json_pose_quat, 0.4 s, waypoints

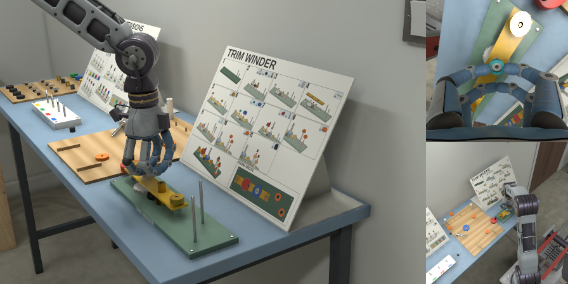R -19 -460 873, -3 -3 -100, 50 -87 1, 18, tips 18 -17 131, 18 17 131, -18 5 130, -18 -7 130. Base. Camera -1006 -37 1335, 81 -47 -35, -51 -86 -4
{"arm": {"position": [-0.019, -0.460, 0.873], "rotation": [0.009, 0.966, 0.258, -0.017], "gripper": 0.018, "thumb": [0.018, -0.017, 0.131], "index": [0.018, 0.017, 0.131], "middle": [-0.018, 0.005, 0.130], "ring": [-0.018, -0.007, 0.130]}, "base": [0.000, 0.000, 0.000]}

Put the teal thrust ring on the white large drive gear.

{"arm": {"position": [-0.019, -0.460, 0.862], "gripper": 0.004, "thumb": [0.019, -0.009, 0.127], "index": [0.019, 0.004, 0.125], "middle": [-0.018, -0.005, 0.124], "ring": [-0.018, 0.003, 0.124]}}
